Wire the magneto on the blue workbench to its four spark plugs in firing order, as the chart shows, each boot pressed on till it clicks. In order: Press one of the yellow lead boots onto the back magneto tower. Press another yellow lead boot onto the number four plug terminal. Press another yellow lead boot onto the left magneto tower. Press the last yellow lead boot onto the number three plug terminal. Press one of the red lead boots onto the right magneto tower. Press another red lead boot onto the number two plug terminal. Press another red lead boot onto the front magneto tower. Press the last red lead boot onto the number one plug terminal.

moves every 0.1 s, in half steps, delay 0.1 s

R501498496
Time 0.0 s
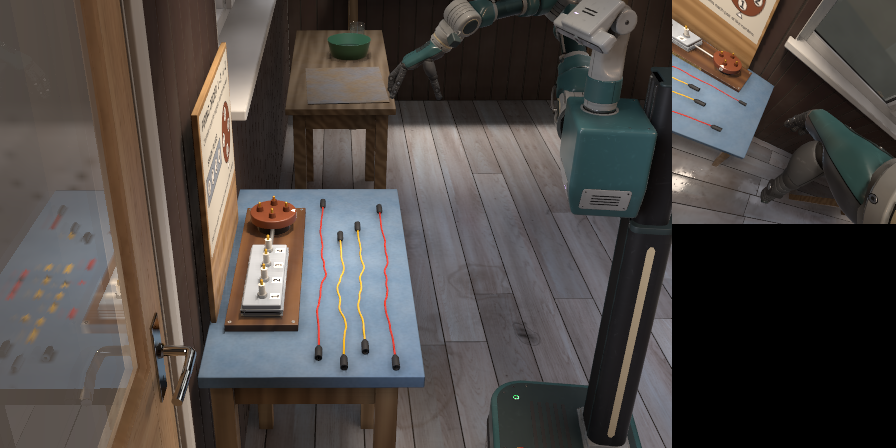C530 R550681738500600501401500513096t515488623i521606624m504606625r487607622l472604602e648631772

R501492496
R503478499e501486503
R503464499e503468503
R501456496e501460503
R501460496e501464503
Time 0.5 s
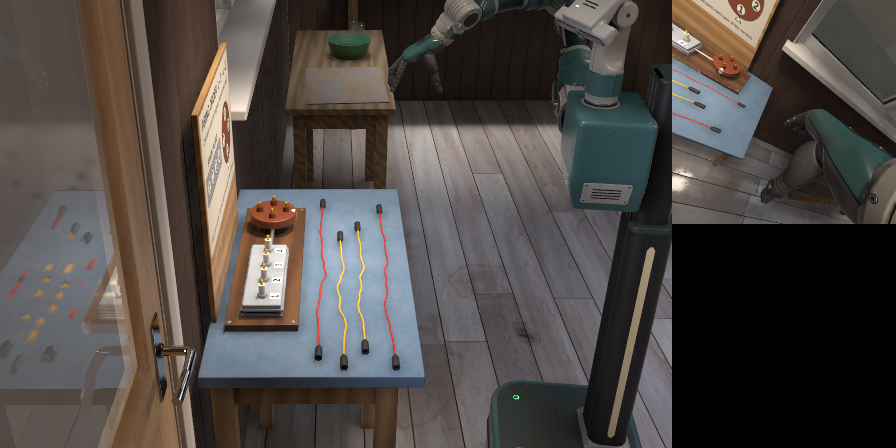C530 R550674738500600501401500513096t515488623i521606624m504606625r487607622l472604602e649625772

R501470498e501472504
hold
hold
hold
hold
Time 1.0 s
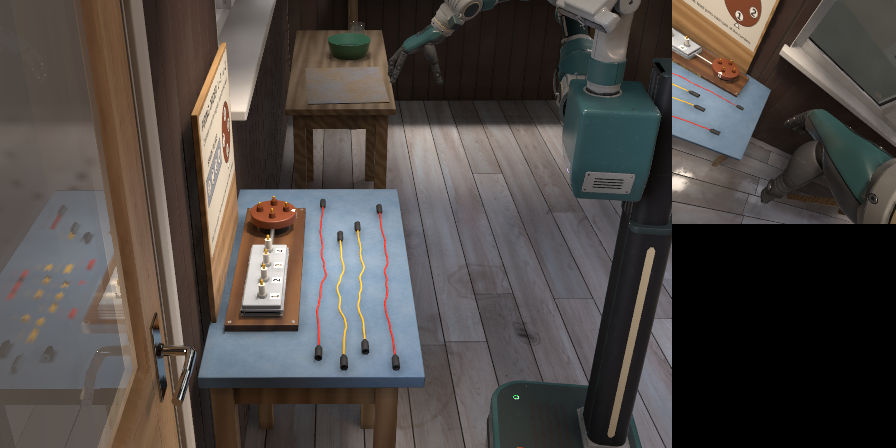C530 R549671738500600500401500513096t515488623i521606624m504606625r487607622l472604602e648621772

hold
B503503502
R503498497 B511511506
B521522511
B530533516
B536540520
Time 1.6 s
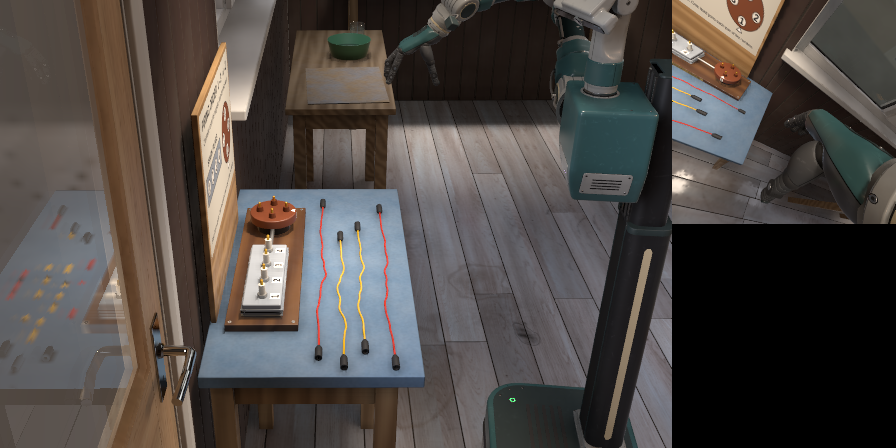C530 R542670731499600500401499511096t515488623i521606624m504606625r487607622l472604602e636620765

B540544522
B541545523
B540544522
B536540520
B530534517
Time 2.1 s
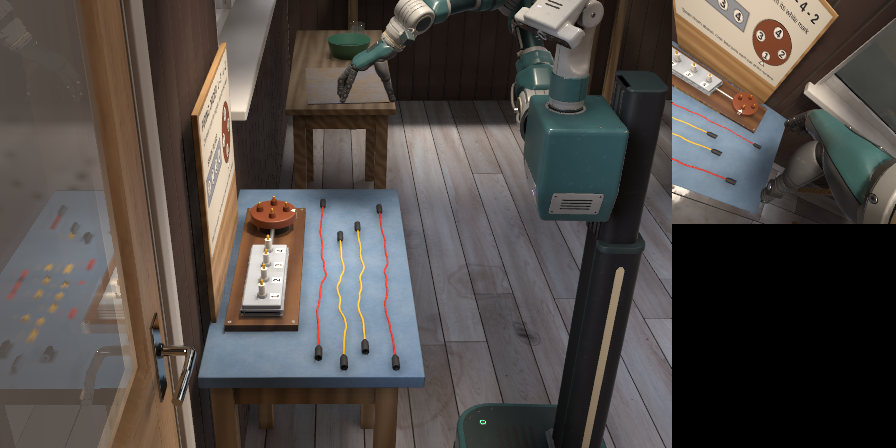C530 R512671700500600501400500503096t515488623i521606624m504606625r487607622l472604602e604621742

B523525513
B514515508
hold
hold
hold
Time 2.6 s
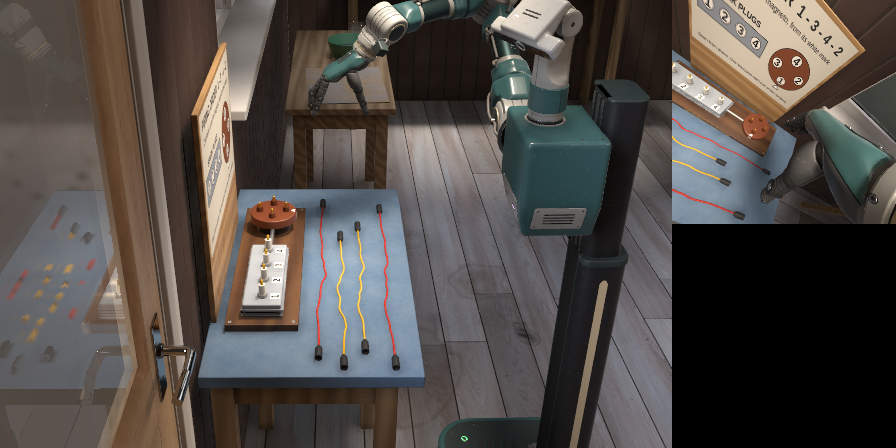C530 R501671687500600501400500499096t515488623i521606624m504606625r487607622l472604602e595621735

hold
hold
hold
hold
hold
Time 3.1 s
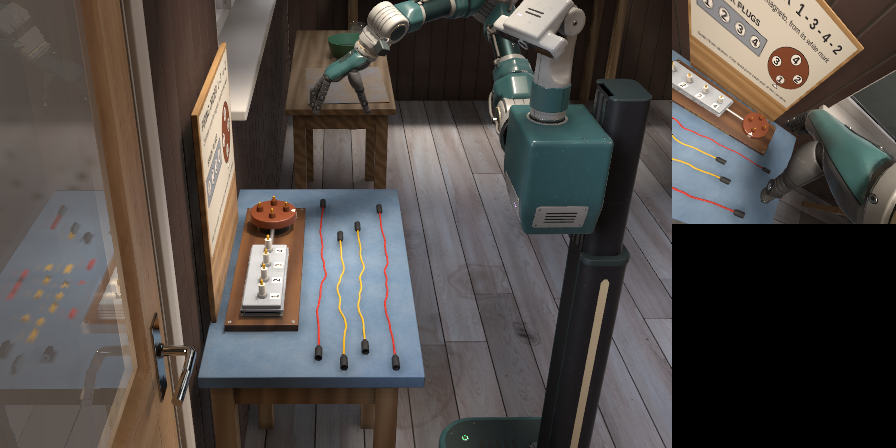C530 R501671687500600501400500499096t515488623i521606624m504606625r487607622l472604602e594621735

hold
E488505
E461516
E430529
E410537
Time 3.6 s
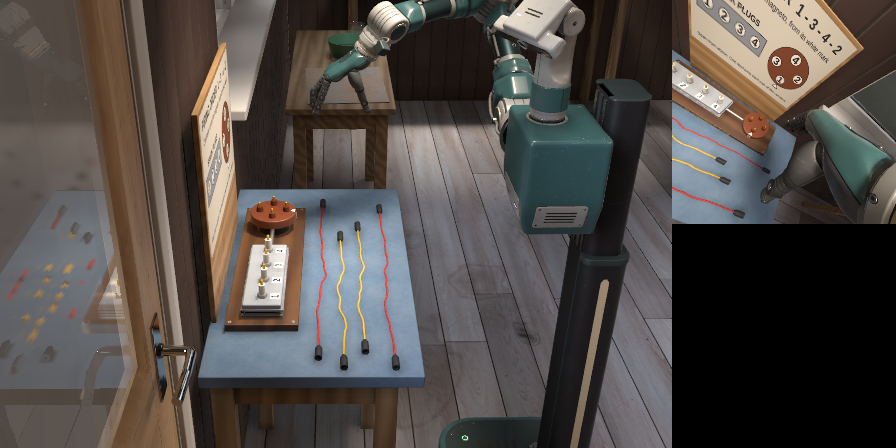C530 R501671687500600501400500499096t515488623i521606624m504606625r487607622l472604602e594621735

E412537
E436527
hold
hold
hold
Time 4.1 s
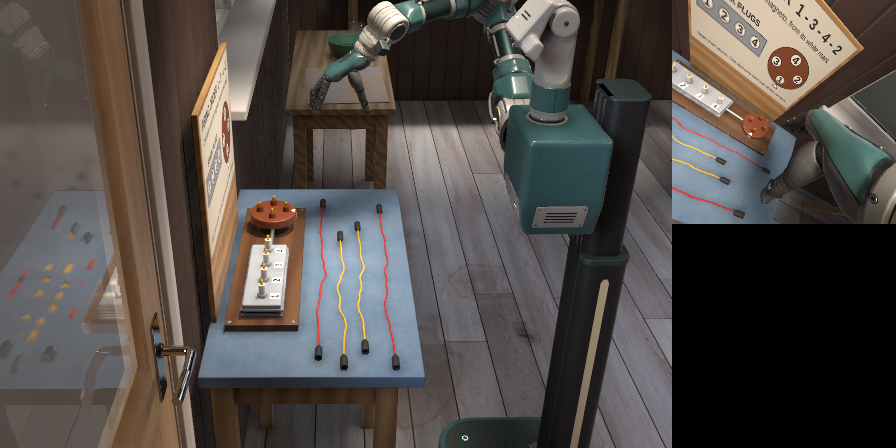C530 R501671687500600500400500499096t515488623i521606624m504606625r487607622l472604602e594621735

hold
hold
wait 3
Ri501500500r500487501l500497502
Ri502500500m501500500r500460494l502476507
Ri502500500m502500500r502439468l506444494
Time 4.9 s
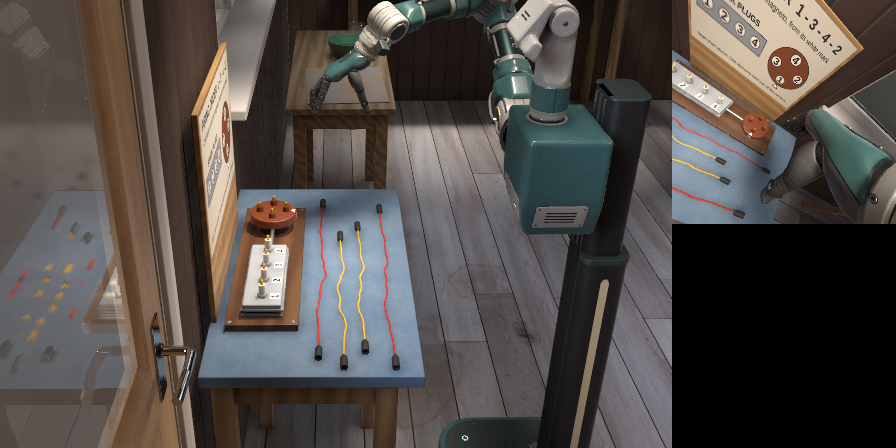C530 R501671687500600501400500499096t515488623i522605624m504606625r487589622l472597606e594621735

Rm502500500r503450451l507440465
Rr502476457l504463454
Rr501495479l501492467
Rl500501486
Rt500501500i500497501m500499500r500501494l501501495
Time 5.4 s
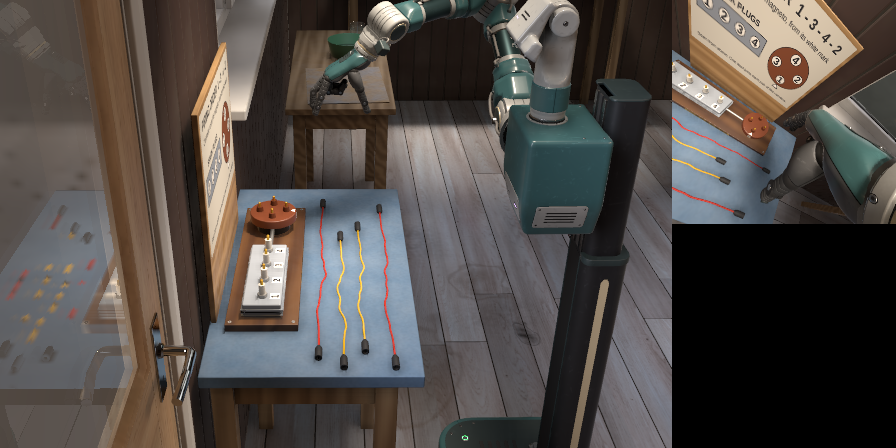C530 R501671687500600501400500499096t515488623i523606624m506606625r490539571l478539562e595621735

R504500484t500506501i500490501m500493500r500501495
R508500466t500511501i500486501m500488500
R510498466t500515501i501488500m500488500
Rt500513500i501489500m500488500
Rt500512500i500489500m500488500
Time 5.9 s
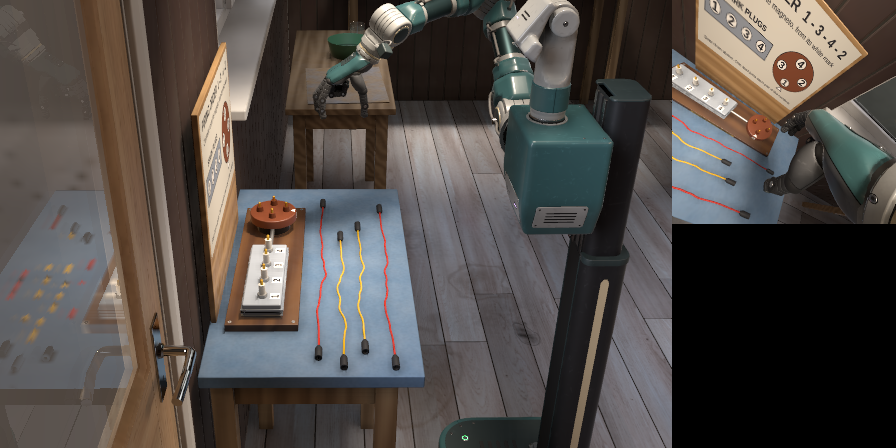C530 R502671682500600501400500499072t515504624i524589626m506592625r490540566l479539560e594618732

R502500500t500513500i500489500m500488500
Rt500513500i500489500m500488500
Rt500511500i500488500m500488500
Rt500509500i500494500m500488500
R504498494t500503500i500494500m500495500
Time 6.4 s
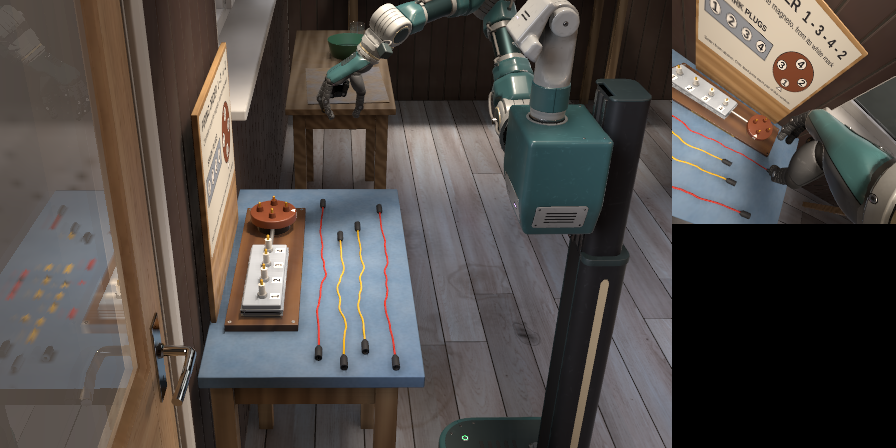C530 R502671682500600500400500499036t515521624i524571626m506572625r490540566l479539560e594618732

Rt500503500m500496500
Rt500499500i500499500m500499500
Rt501510498i499495498m500494498r500500499l500500498
R502498498t500502500i500500499m500499500r500500499l500500499
Rt500506499i500497499m500497499
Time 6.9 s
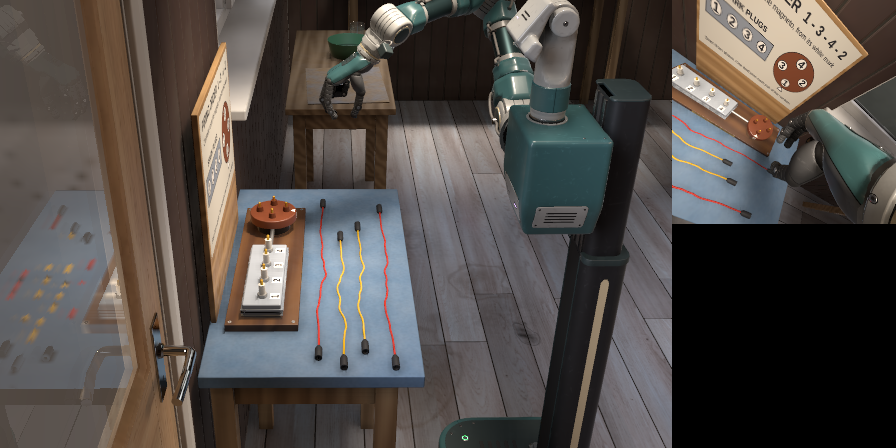C530 R503671682500600501400500499024t516528624i523566624m506566624r490540566l479539559e594617732

R502498502t499498501i500502501m500502501r500500501l500500501
R504500514
R508500530502500498500i500502501
R510502544502500496500t500499500e522524520
R512504554500498494500e526530522
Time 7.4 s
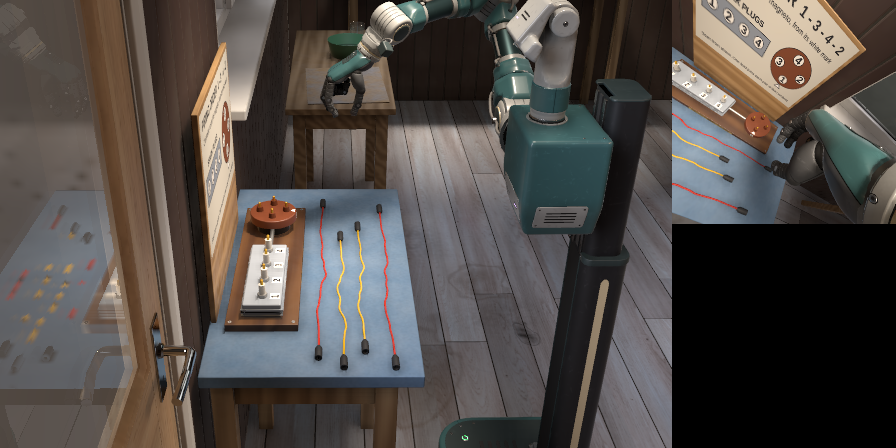C530 R504671688501600501400501499028t515526625i523568626m506568625r490540566l479539560e596621735

R516510564500496492500e530542530
R522520570500492492500e530554534
R526530572498490490500e530564536
R528538568496484488500e524572534
R528548560494476486500e518582534
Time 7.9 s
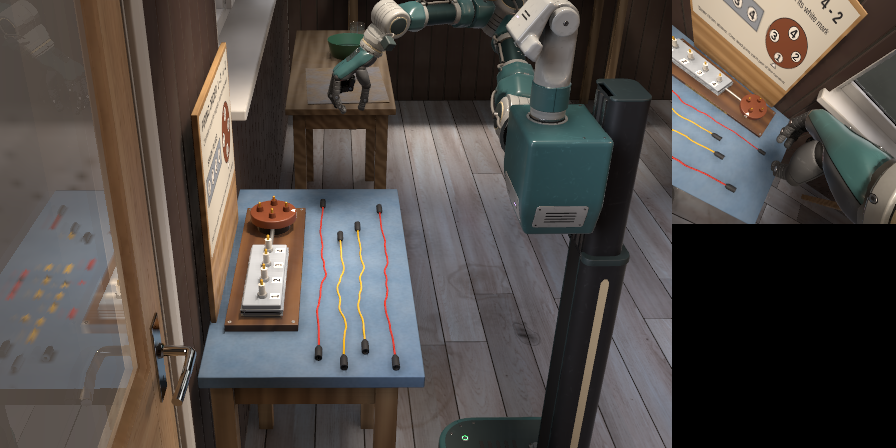C530 R510677707510600499401510491028t515525624i524568626m506568625r490540566l479539560e604636744

R526560548492470486500e508590532
R522570534490462486500e496594528
R518576516488452488500e484596522
R512578494486444490500e468594516
R506578476484436492500e454592512
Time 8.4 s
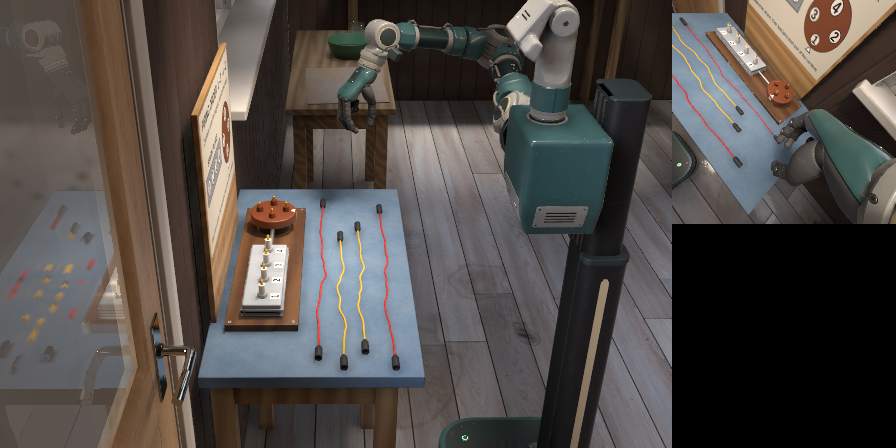C530 R515697715522597495414517453028t515525624i524568626m506568625r490540566l479539560e602661750

R498574460484430496500e442588504
R492566444484424500500
R488556434486422504500e418564486
R484548428486420508500e420534482
R482536422486414510500e412522476
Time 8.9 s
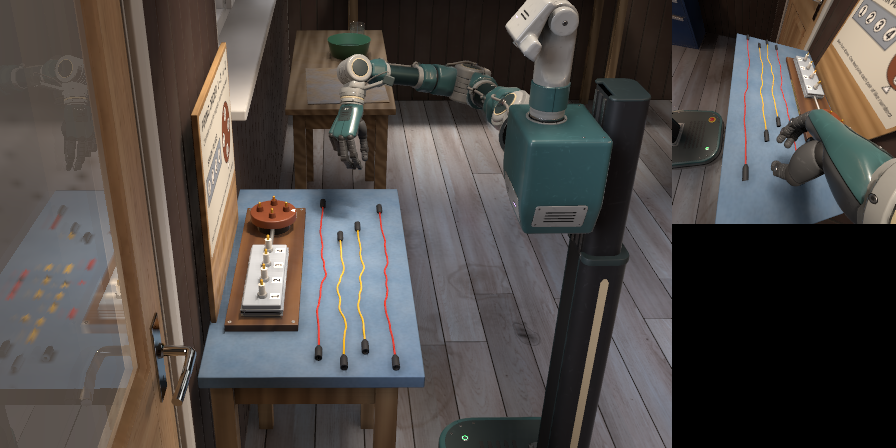C530 R513714701525597498464507407028t515525624i524568626m506568625r490540566l479539560e582680748

R482528422486418510500e406520468
R484518428488424510500e414508466
R486512434490428512500e420500464
R488504442492434510500e428492464
R490500450492440508500e434484464
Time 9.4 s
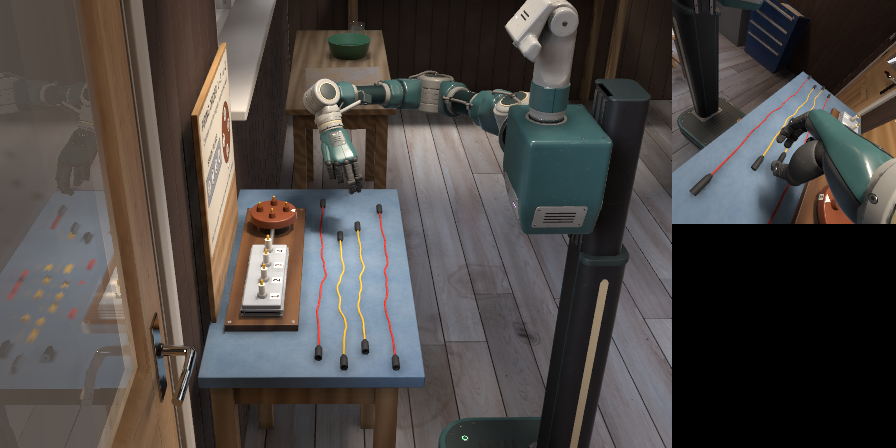C530 R507719683515599502533497406028t515525624i524568626m506568625r490540566l479539560e559682739

R490496456494448506500e442478466
R492494464496456506500e450478468
R494494472498464506500e462480474
R498494478498472504500e472482480
R498496486498480502500e482488486
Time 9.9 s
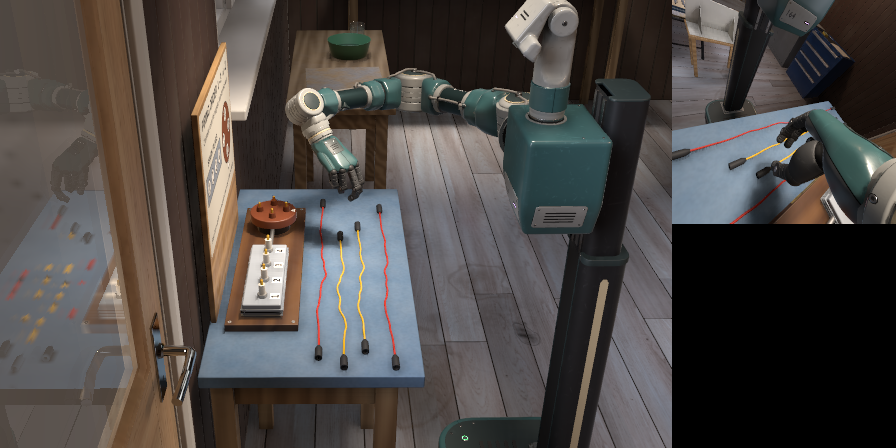C530 R505718674509600503567496426028t515525624i524568626m506568625r490540566l479539560e547676731

R498496492500488500500
hold
hold
hold
hold
R492520502500474500500
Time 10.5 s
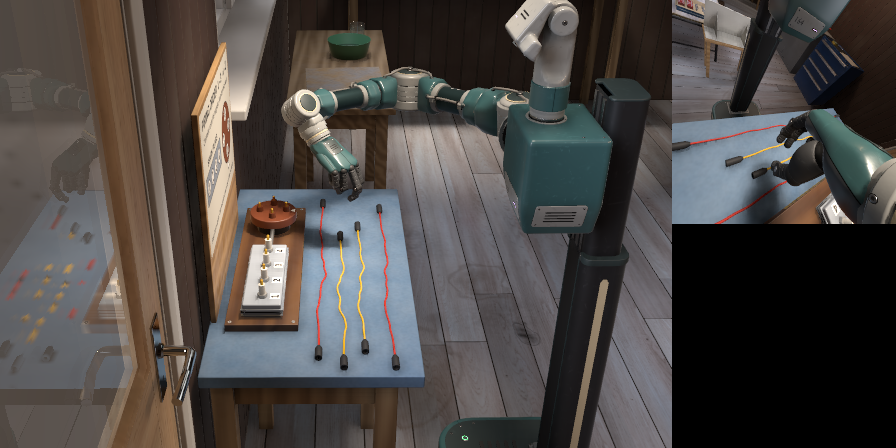C530 R504718673509599504571496430028t515525624i524568626m506568625r490540566l479539560e546675730

R480540504500450500500
R474550504500440500500e456496456
R474548506500438500500e458472456
R476544508500438502500e456464452
R480544508500440502500e462468454
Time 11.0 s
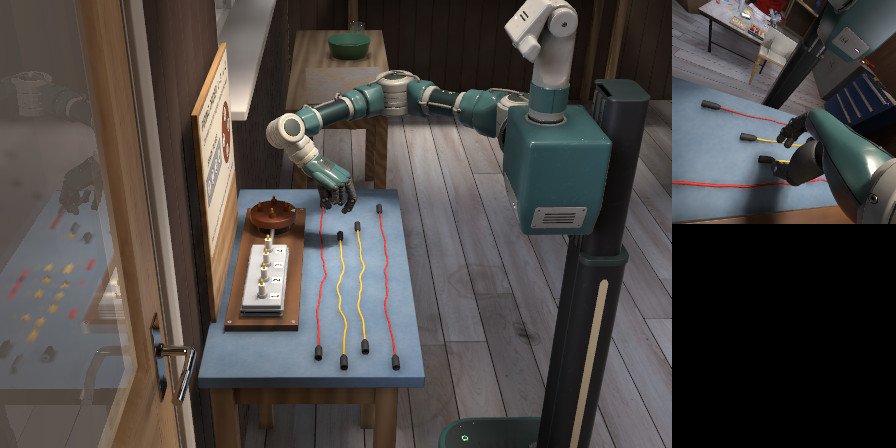C530 R498730675506600507597496475028t515525624i524568626m506568625r490540566l479539560e535673718

R486542504500454500500e470476462
R494536498500470500500
R504528494500484502500
R512522492e496502496
R510514494e496498496
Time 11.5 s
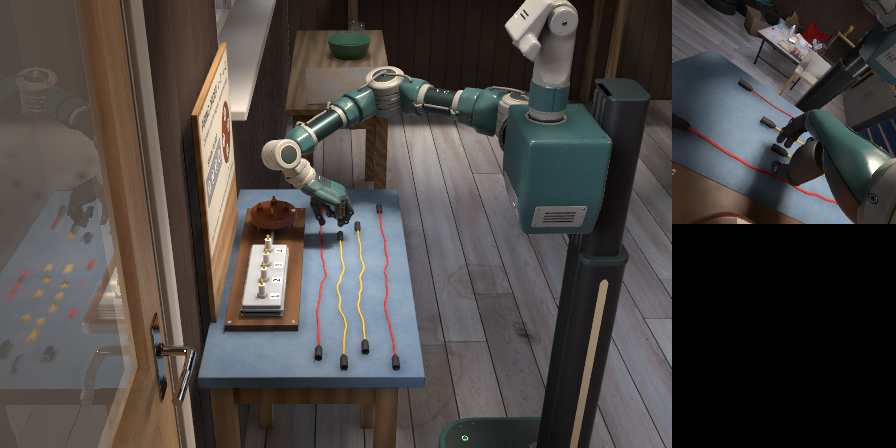C530 R496739675504600508600496500028t515525624i524568626m506568625r490540566l479539560e531670713

hold
R502498496
hold
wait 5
R502500500
hold
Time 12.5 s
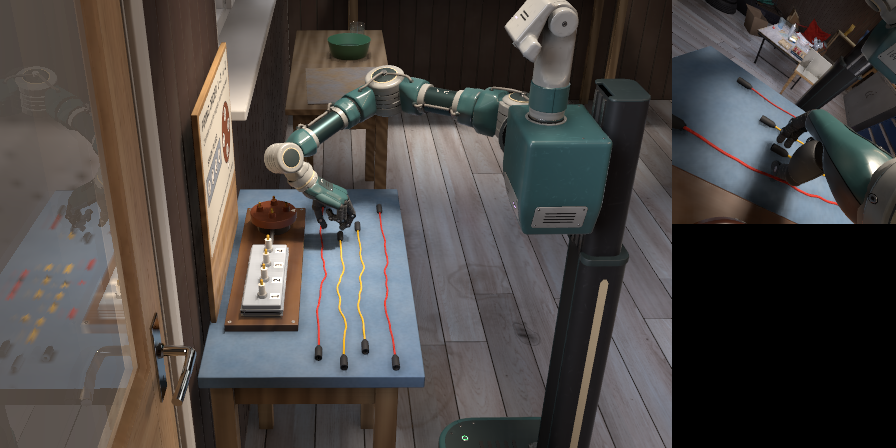C530 R497740675504600508600496500028t515525624i524568626m506568625r490540566l479539560e531670713

R502498500
hold
hold
R512510494502502500500
R520522488
R522526488502502498500
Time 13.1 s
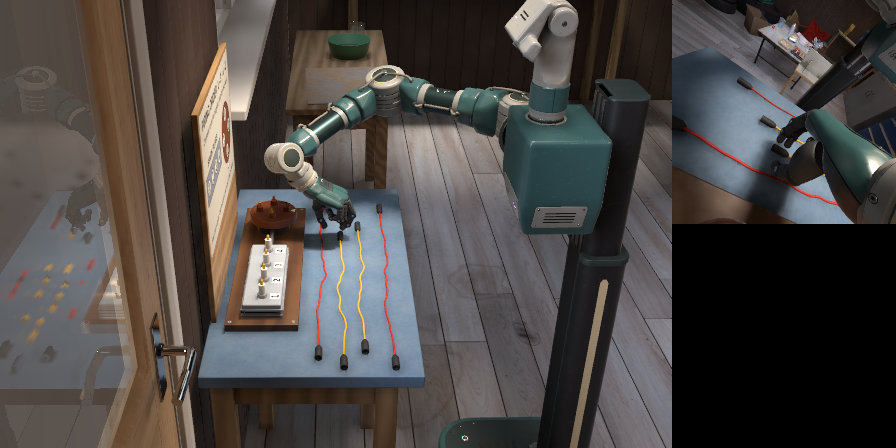C530 R498742675504600509600496499028t515525624i524568626m506568625r490540566l479539560e531671713

R518522490
R512520492
R506516496
R504510498
hold
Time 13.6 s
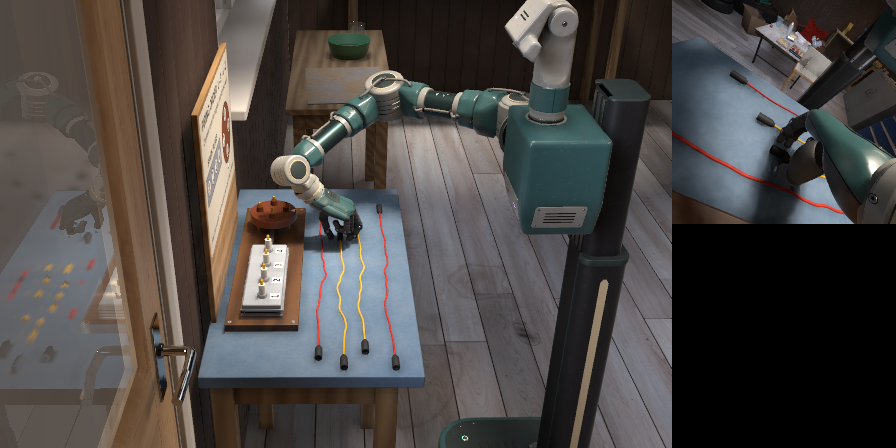C530 R501747673504599509600496498028t515526624i524568626m506568625r490540566l479539560e531673713

hold
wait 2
R504504500t500504500i500494500m500495500
R506502498
Ri500494500m500495500
Rt500505500i500494500m500495500
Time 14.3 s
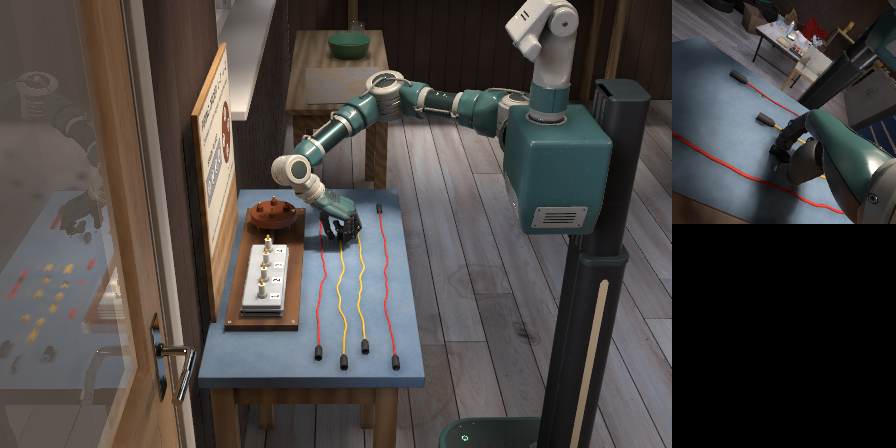C530 R501747673504599509600496498021t515527624i524563626m506563625r490540566l479539560e531673713

Rt500505500i500494500m500495500
Rt500505500i500494500m500495500
Rt500506500i500494500m500495500
Rt500506500m500495500
Rt500504499i500497499m500499499
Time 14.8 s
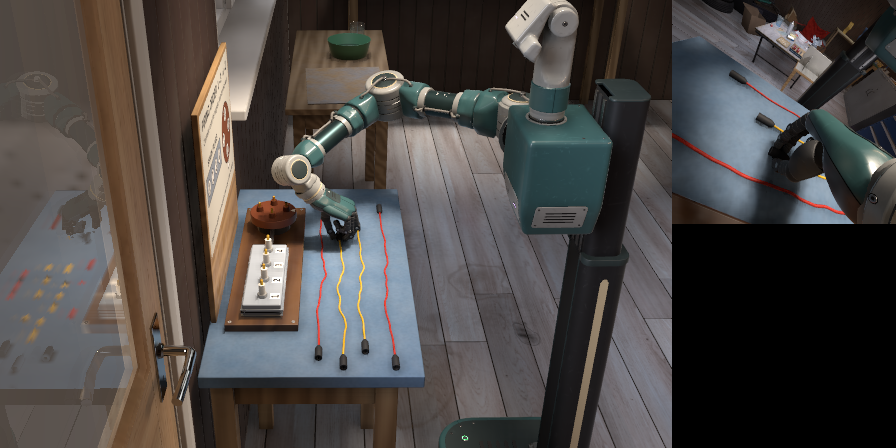C530 R501746673504599509600496498012t515530625i524556626m506557626r490540566l479539560e531673713

Rt500509497i499496498m500497498r500500499l500500499
Rt501515495i498493497m500495497r500500497l501500497
Rt502518495i498492497m500494497
Rt502516495r500500497l501500497
Rt502516495m499493497r500500497l501500497
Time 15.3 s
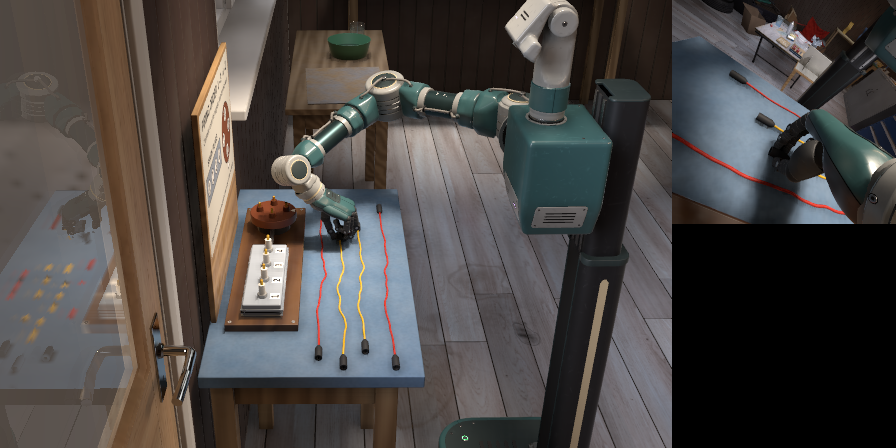C530 R501747673504599509600496498010t515531625i524555626m507557625r490540563l479539557e531674713

R504500498r500500497
R504486500r500500497l500500498
R502470500500504500500i498491497r500500497l500500498e504482506
R502462500500516502500
R502464500498528504500r500501498l500501498
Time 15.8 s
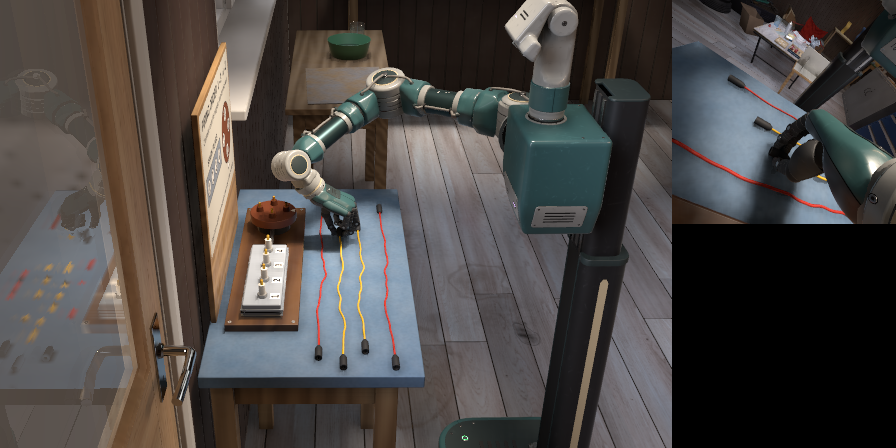C530 R501742673504600509600496493010t515531624i524555626m506557625r490539559l479539553e532671715

R502466502496544504500
R500464504496554506500
R500464504496558506500t502516495r499501499l500501499
R500468504494560506500
R500472504494560506500e544488542
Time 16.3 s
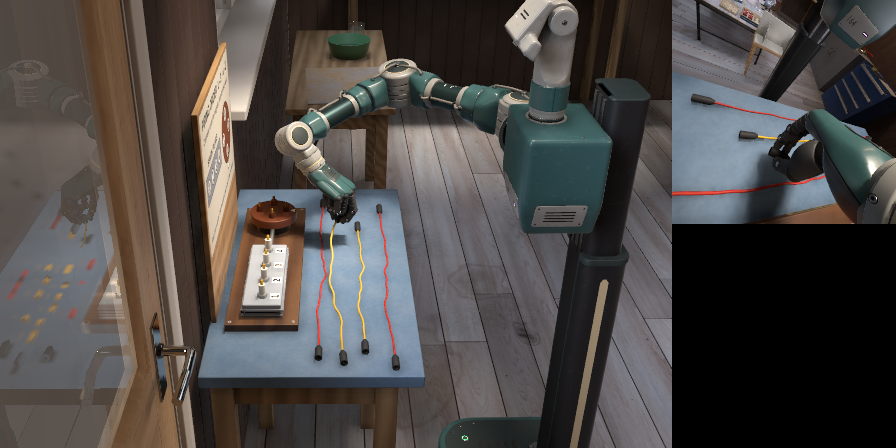C530 R501733674502600503585500448010t515531624i524555626m506557625r490541557l478541551e541669726

R500472504494560506500r500501499l500501499e546486542
R500472502494560506500e550492542
R502474502496560506500e558494544
R504476504496558510500r500502499e558494540
R504478502496558514500
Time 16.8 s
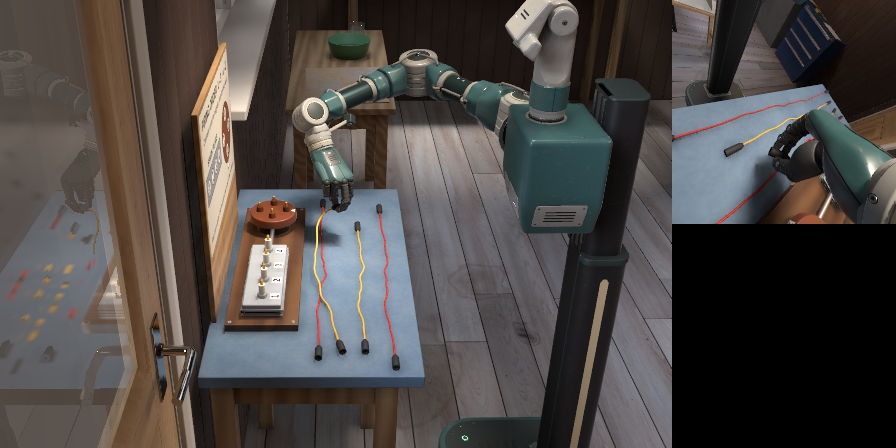C530 R500726676496600499544501410010t515531624i524555626m506557625r490542556l478542551e555666737

R506480502500554520500
R506478500504552528500
R506482498506550532500
R506484498506550534500
R506484498506552532500
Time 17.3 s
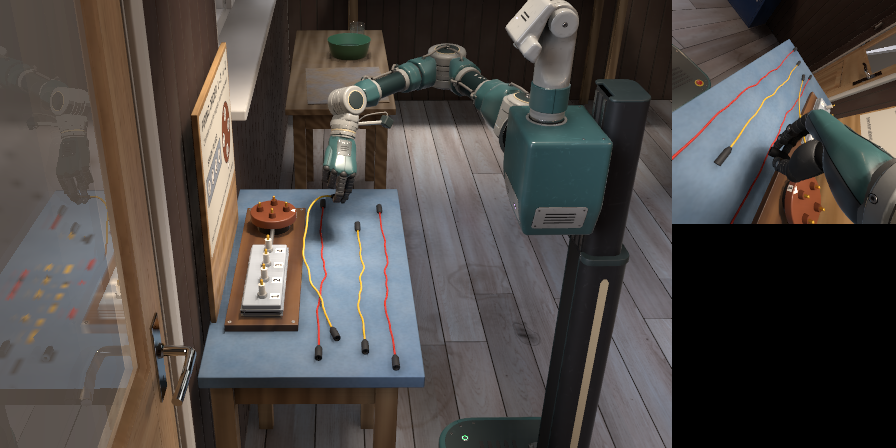C530 R500721677473596510496509400010t515531624i524555626m506557625r490543556l478542550e574666746

R504484498506552532500
R498486498506550532500
R492488496506550534500
R484490496506552534500
R476492496508550534500e464496488
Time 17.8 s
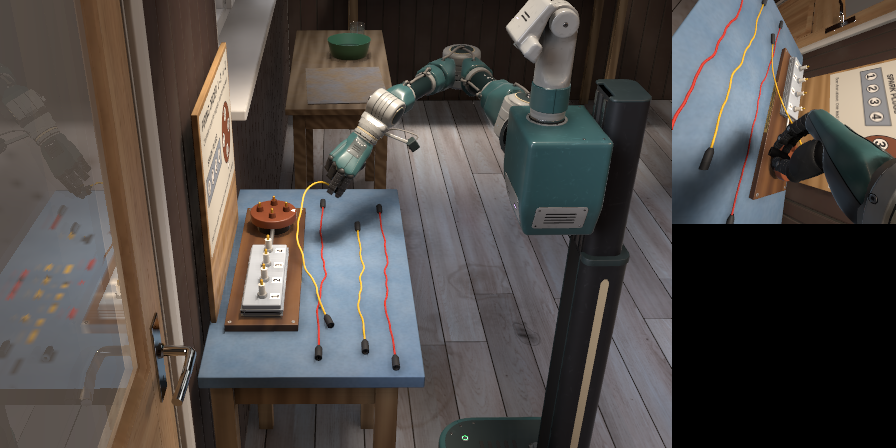C530 R498717677456584532449506414010t515531624i524555626m506557625r490543556l478542550e579667748

R466496496512538534500
R458496496518526532500
R454502498524516530500
R446504498528508532500
R432508498528504530500
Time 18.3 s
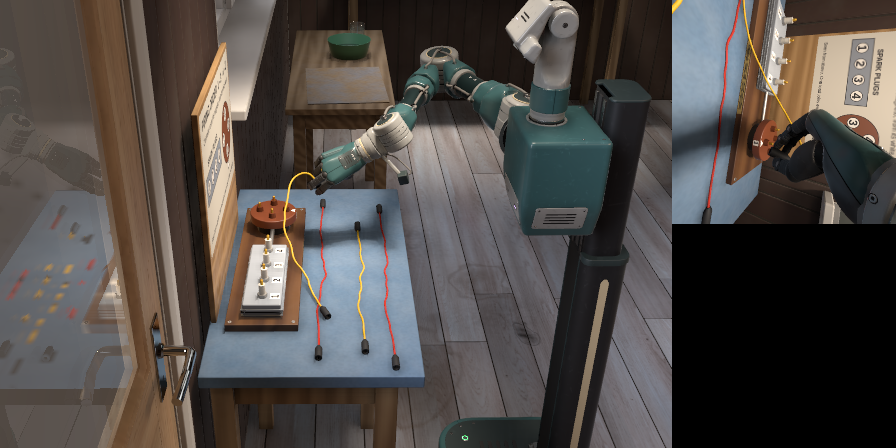C530 R486716678444562555430501428010t515531624i524555626m506557625r490543556l478542550e563668742

R420510496528504530500
R416510498530506530500e432516458
R416510498530506530500
R416512498530504530500
R420514500528504528500
